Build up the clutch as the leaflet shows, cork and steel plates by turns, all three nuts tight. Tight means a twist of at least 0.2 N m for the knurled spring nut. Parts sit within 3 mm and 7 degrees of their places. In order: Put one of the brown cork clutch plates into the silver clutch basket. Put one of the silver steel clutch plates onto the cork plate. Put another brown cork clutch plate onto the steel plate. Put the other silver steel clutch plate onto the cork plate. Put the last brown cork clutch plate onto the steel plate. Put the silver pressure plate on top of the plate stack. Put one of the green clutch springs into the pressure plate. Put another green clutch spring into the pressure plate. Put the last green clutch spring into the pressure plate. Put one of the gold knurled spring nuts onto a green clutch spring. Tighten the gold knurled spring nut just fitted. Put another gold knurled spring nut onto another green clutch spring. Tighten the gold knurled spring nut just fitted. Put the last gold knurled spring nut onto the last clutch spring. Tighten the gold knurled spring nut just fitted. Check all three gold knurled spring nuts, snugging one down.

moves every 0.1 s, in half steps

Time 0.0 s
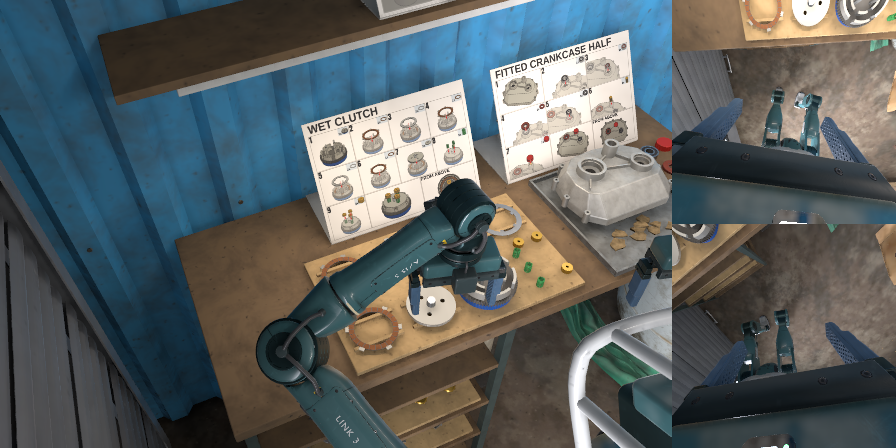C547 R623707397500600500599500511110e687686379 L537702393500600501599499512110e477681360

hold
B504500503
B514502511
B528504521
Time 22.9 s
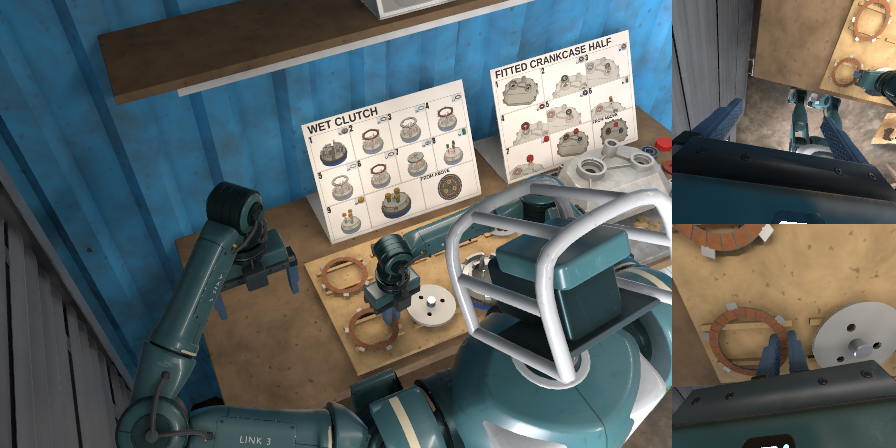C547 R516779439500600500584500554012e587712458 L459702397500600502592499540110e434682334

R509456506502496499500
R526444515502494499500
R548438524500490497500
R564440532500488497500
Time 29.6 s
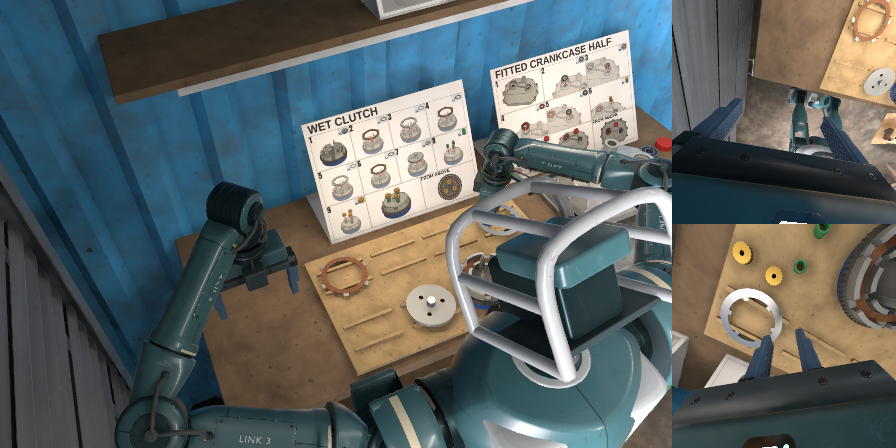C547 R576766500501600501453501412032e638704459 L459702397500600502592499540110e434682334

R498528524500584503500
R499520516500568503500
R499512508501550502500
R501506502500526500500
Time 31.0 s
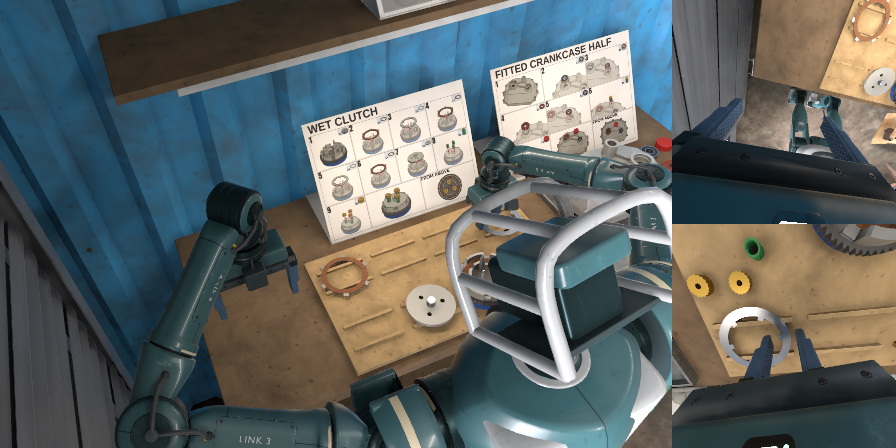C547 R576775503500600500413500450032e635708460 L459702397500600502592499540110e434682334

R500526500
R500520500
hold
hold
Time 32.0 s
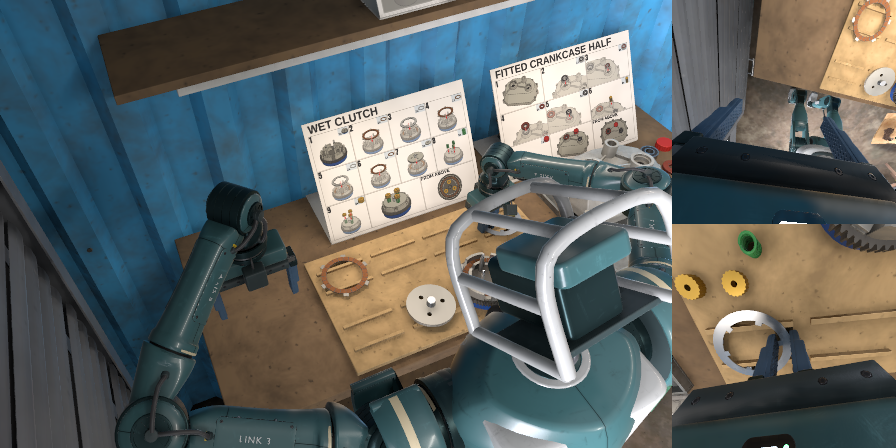C547 R576779503500600500413500451017e635710460 L459702397500600502592499540110e434682334

hold
hold
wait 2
R498482491500492500500
R497464480497482500500
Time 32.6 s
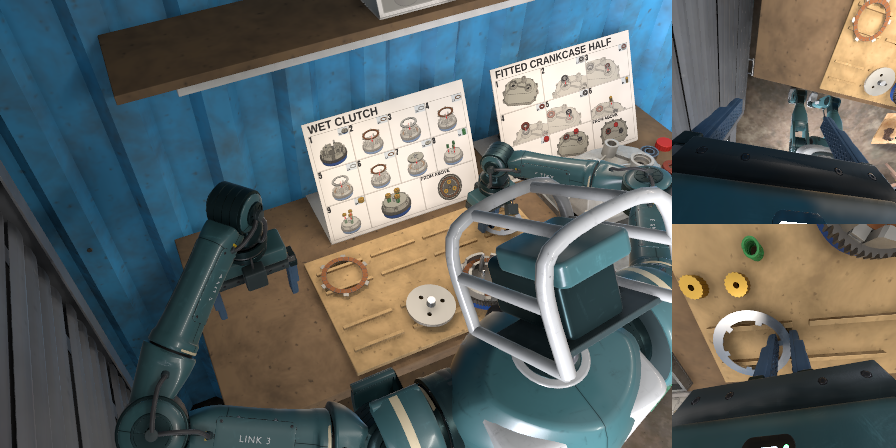C547 R576777502500600500415500447017e636710459 L459702397500600502592499540110e434682334

R493446460497474500500
R491440442496470501500
R489438426496466501500
R489442416494464502500
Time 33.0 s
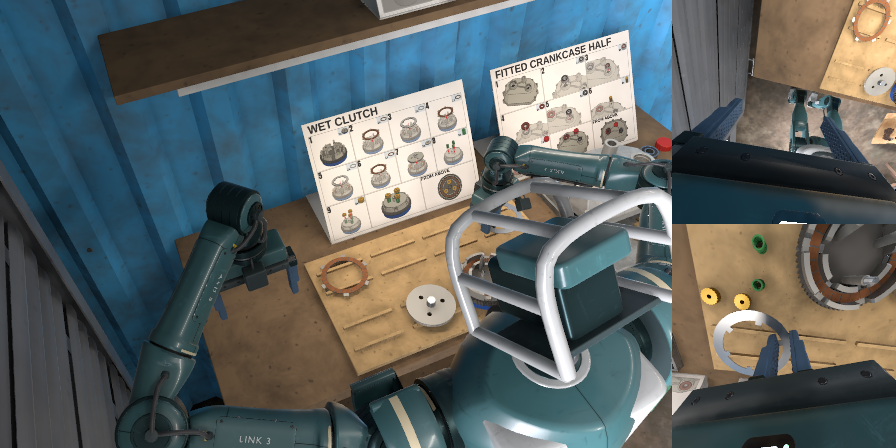C547 R574764489500600497430498429017e640705458 L459702397500600502592499540110e434682334

R488446411494462502500e518474491
R487452410494462502500
R487458410494464502500
R487462410494464502500
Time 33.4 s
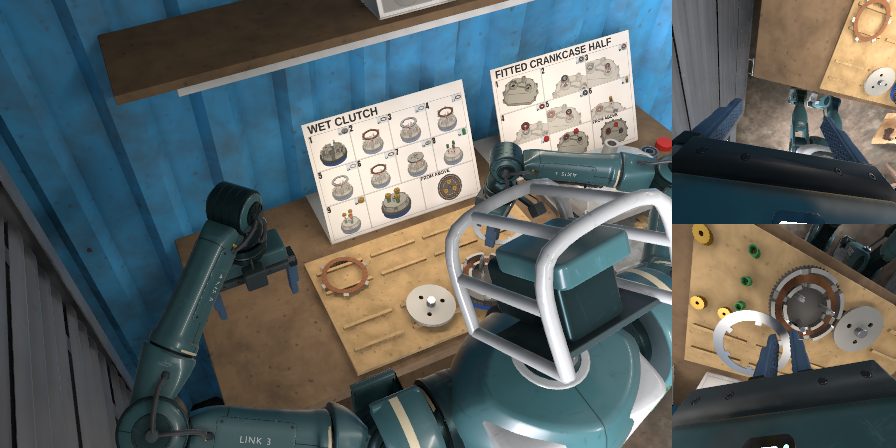C547 R571754469499600494452494412017e644700456 L459702397500600502592499540110e434682334

R488470411494464502500
R489482416492464503500
R490496427494466505500
R491510439495470504500
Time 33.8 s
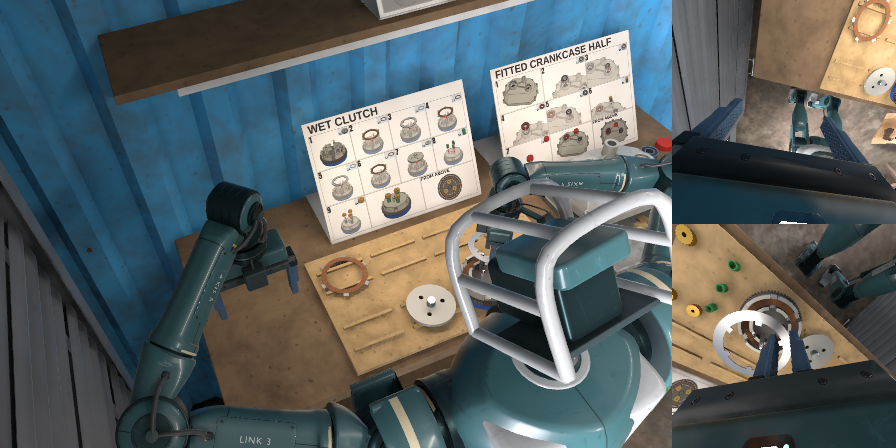C547 R569751454499600490474490404017e645699456 L459702397500600502592499540110e434682334

R493520460497476502500
R494526479497484502500
R500520493498492501500
R502510499
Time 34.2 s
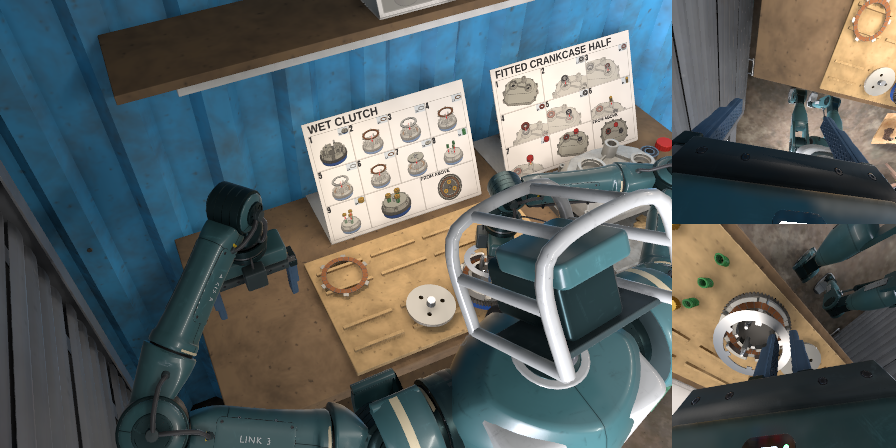C547 R569755448499599488487488402017e644702456 L459702397500600502592499540110e434682334

hold
hold
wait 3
R500506500
R501514502498500501500
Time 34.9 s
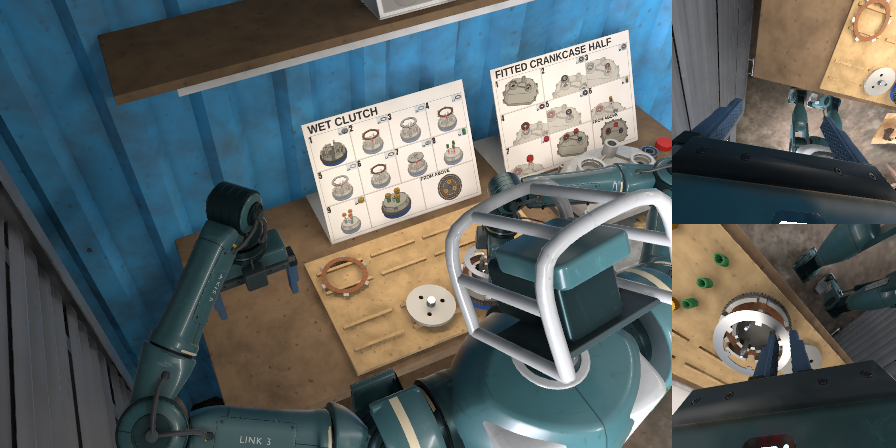C547 R569757448499599488487488402017e644702456 L459702397500600502592499540110e434682334

R501528502e504506499
R501538502
R500536500
R502530499
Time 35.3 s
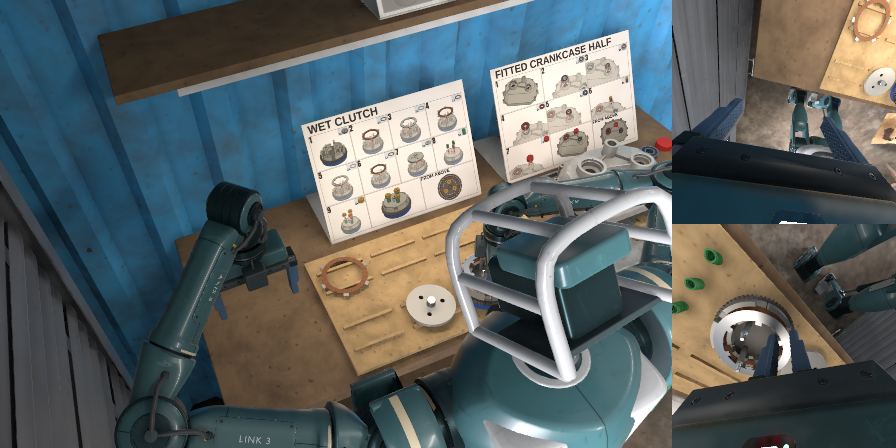C547 R569764448498599487487487402017e644704456 L459702397500600502592499540110e434682334

R500524500
R500520500
hold
hold
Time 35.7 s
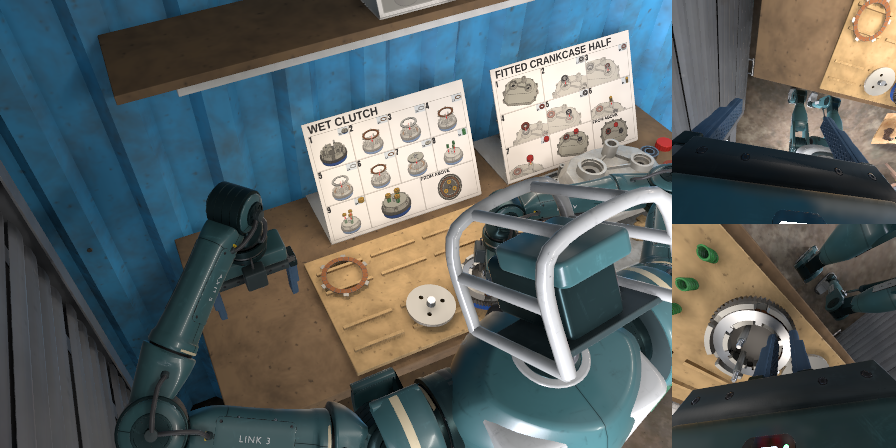C547 R569767448498599488487488402017e644706456 L459702397500600502592499540110e434682334

R500500500
hold
R500500500500500500514
R500500500500500500507
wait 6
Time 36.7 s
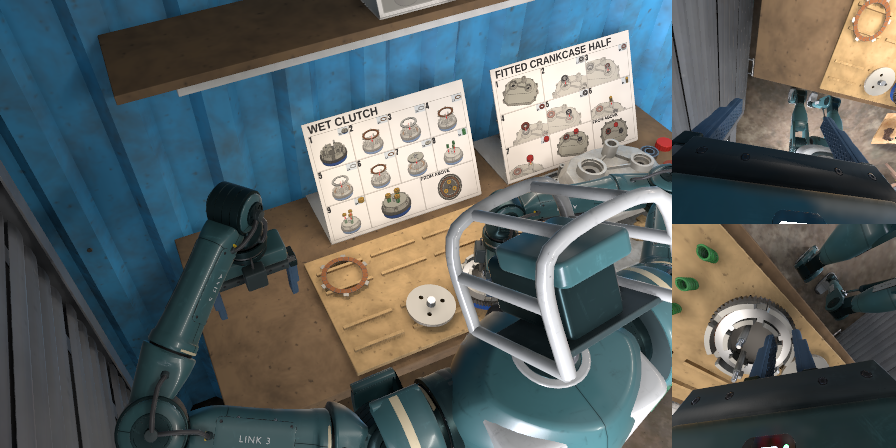C547 R569767448498599488487488402024e644706456 L459702397500600502592499540110e434682334

R500476500500500500504
R499450498500498500500
R496442501500490500500
R488450504501478502500
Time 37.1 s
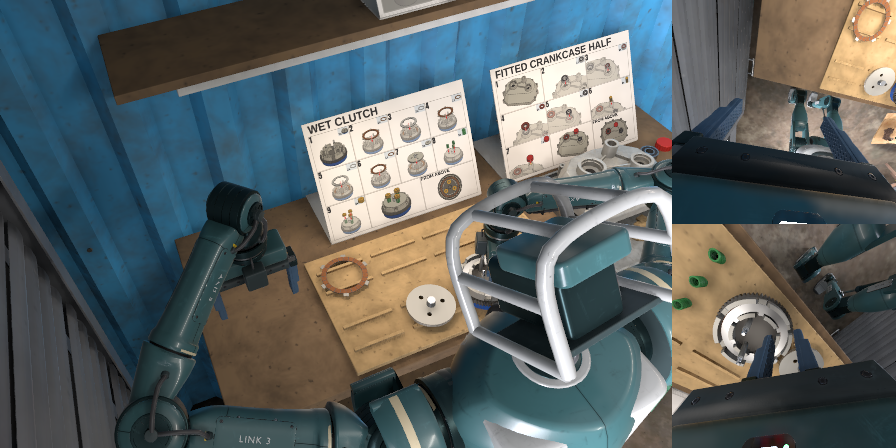C547 R569759448499599488490488401028e644703456 L459702397500600502592499540110e434682334

R461470515504458505500
R435490524505438506500e430490523
R411504532506426505500
R399512536506422505500
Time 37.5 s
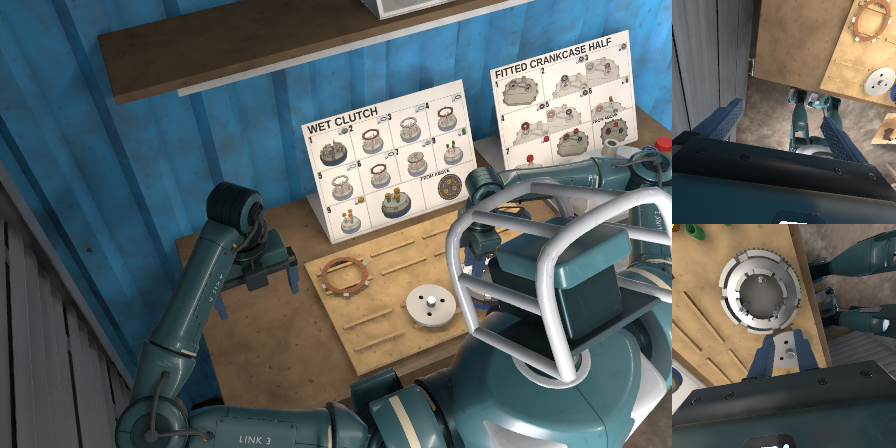C547 R556755453499600490531491405028e631701461 L459702397500600502592499540110e434682334

R395520537505424506500
R395522537505426506500
R395524537506426505500
R395526537506426505500
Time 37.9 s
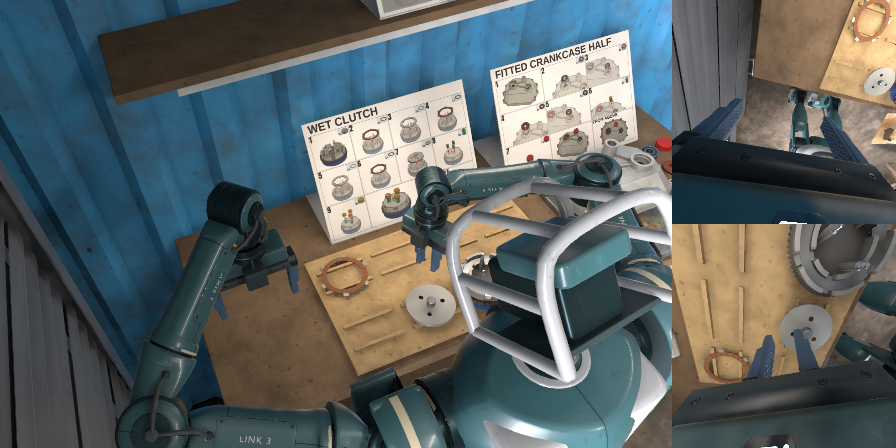C547 R533760461500600494578496437028e608704463 L459702397500600502592499540110e434682334

R399530536505428504500
R398532537507426502500
R404534535507426502500
R411534532507426502500
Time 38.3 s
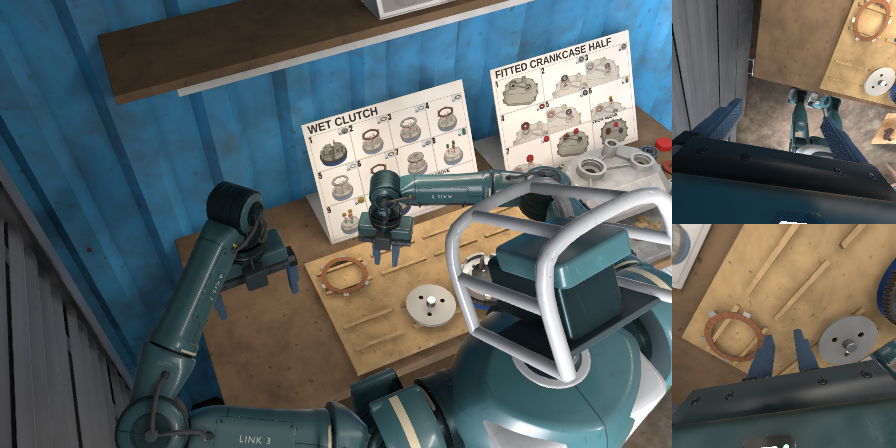C547 R512766468501600497599499486028e585708458 L459702397500600502592499540110e434682334

R437530526504436502500
R462524516504452502500
R484516509504474502500
R497508502
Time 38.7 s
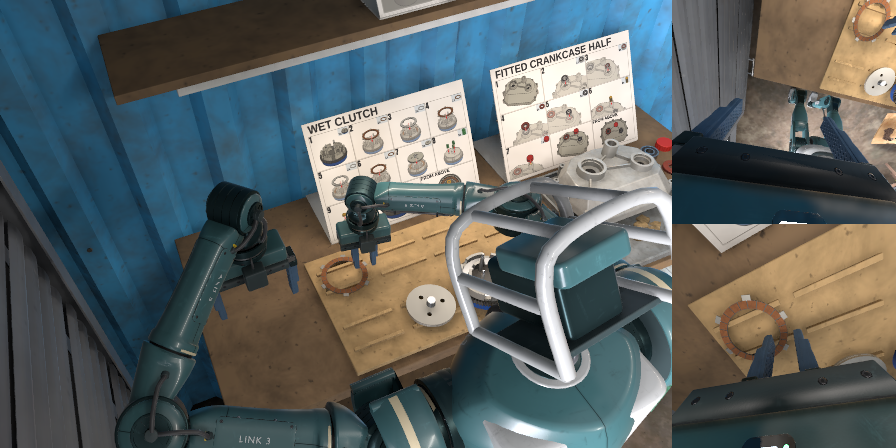C547 R502771472500600500597500522028e574710452 L459702397500600502592499540110e434682334

hold
hold
hold
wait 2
R497510502
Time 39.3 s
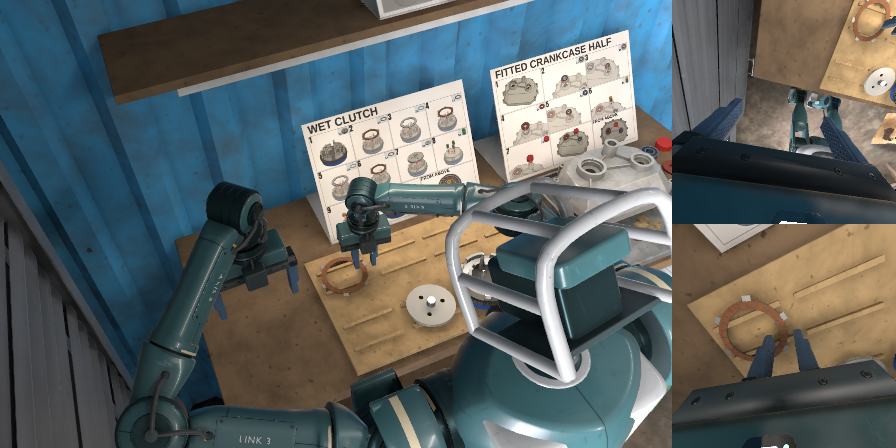C547 R502772472500600500597500522028e574710452 L459702397500600502592499540110e434682334

R495518504500502500500
R497526502
R500528500500502500500
R500526500
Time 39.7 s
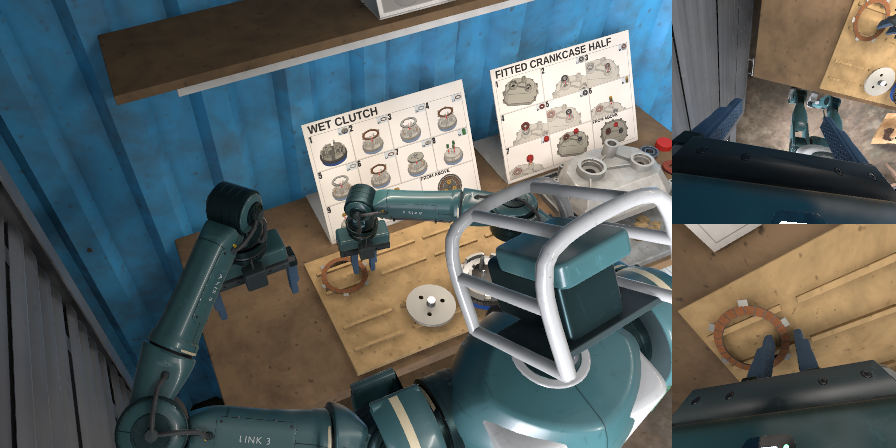C547 R502778472500600500598500521028e573713451 L459702397500600502592499540110e434682334

R500520500
R500510500
hold
hold
R500500500500500500472
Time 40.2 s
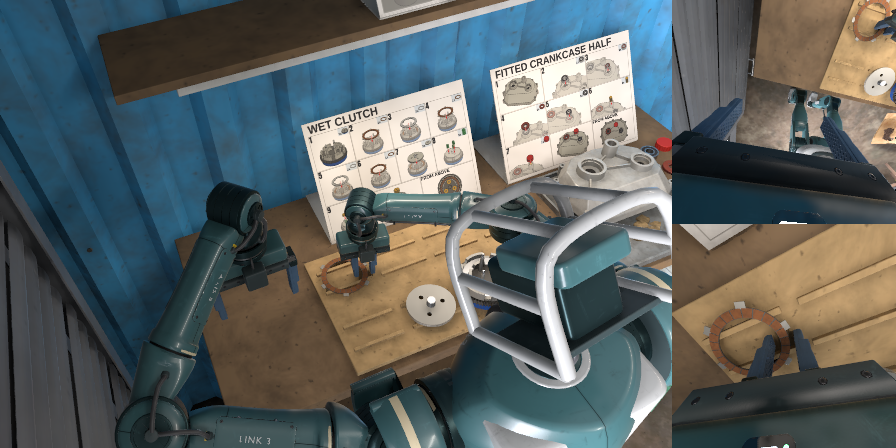C547 R501779472500600500598500521028e572715451 L459702397500600502592499540110e434682334

hold
hold
hold
hold
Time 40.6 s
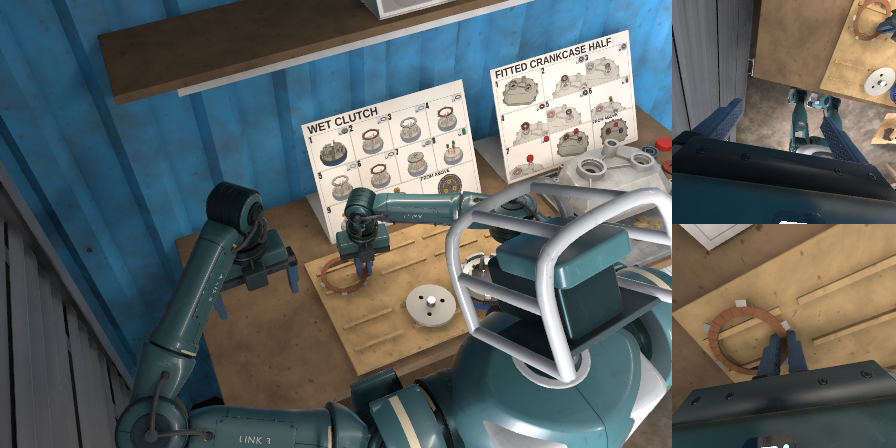C547 R501780472500600500598500521011e572715451 L459702397500600502592499540110e434682334

hold
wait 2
R513486500500492500500
R530472500502482499500
R556458501502474499500
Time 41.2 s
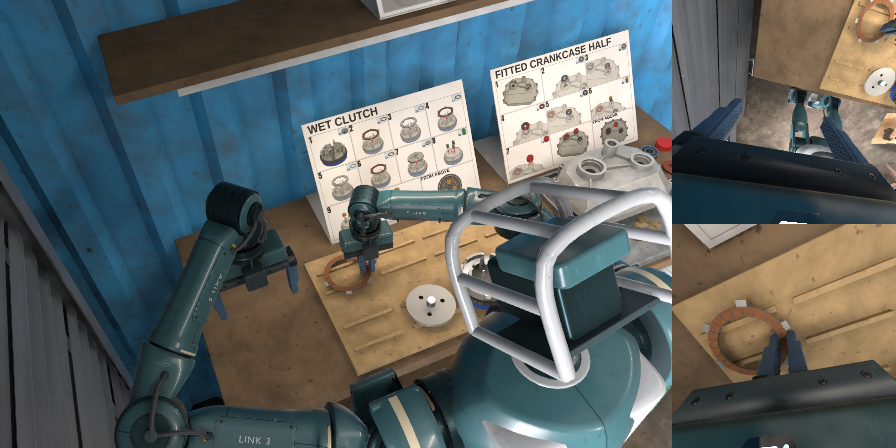C547 R504777472500600501596499527011e576713453 L459702397500600502592499540110e434682334

R579452498503470498500
R593448497502468496500
R600450497502468496500
R602452495500470497500
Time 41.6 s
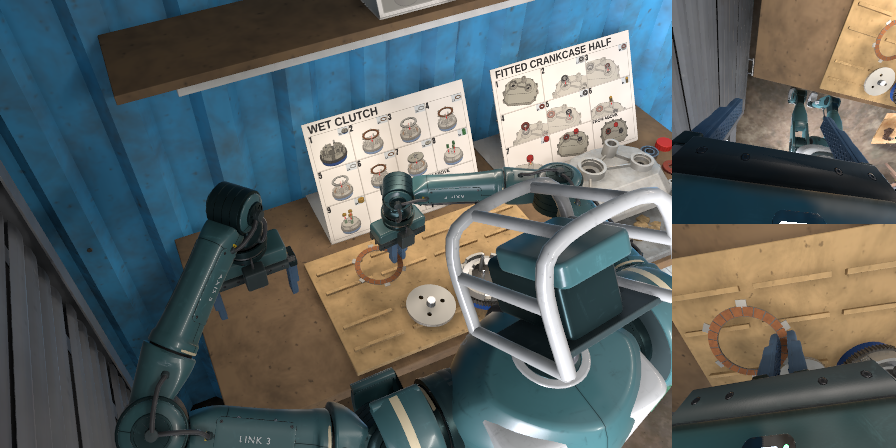C547 R523766472501600504587497549011e597706461 L459702397500600502592499540110e434682334

R603456497502470496500
R603458497502470496500
R605460496501470494500
R608460496501468494500
